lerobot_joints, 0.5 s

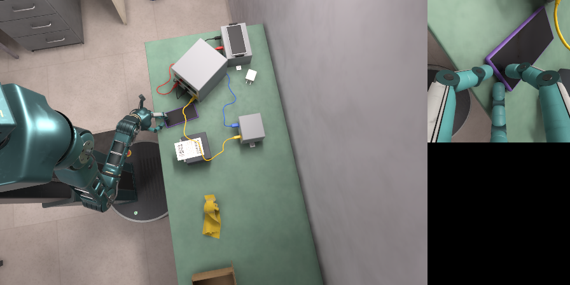R joints -62 -28 121 8 -56 101, 252 193 20, 63 8 -77, 49 -81 32, 21, tips 0 -18 152, 17 10 152, -16 9 153. Torso joints 727. Base. Camera 419 -197 1253, 4 19 -98, 98 -19 0
{"j1.pos": -62.5, "j2.pos": -28.3, "j3.pos": 120.8, "j4.pos": 8.2, "j5.pos": -55.8, "j6.pos": 101.0, "grip.pos": 14, "thumb_x.pos": 0.0, "thumb_y.pos": -18.2, "thumb_z.pos": 151.8, "index_x.pos": 16.8, "index_y.pos": 9.7, "index_z.pos": 152.2, "middle_x.pos": -16.3, "middle_y.pos": 9.4, "middle_z.pos": 152.6, "t1.pos": 726.6, "forward.pos": 0.0, "left.pos": 0.0, "turn_left.pos": 0.0}

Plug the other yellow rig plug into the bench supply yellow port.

{"j1.pos": -57.1, "j2.pos": -26.4, "j3.pos": 119.6, "j4.pos": 11.7, "j5.pos": -57.5, "j6.pos": 94.9, "grip.pos": 16, "thumb_x.pos": 0.0, "thumb_y.pos": -21.1, "thumb_z.pos": 153.9, "index_x.pos": 17.1, "index_y.pos": 9.9, "index_z.pos": 152.3, "middle_x.pos": -17.1, "middle_y.pos": 10.0, "middle_z.pos": 152.0, "t1.pos": 726.5, "forward.pos": 0.2, "left.pos": 0.0, "turn_left.pos": 0.0}
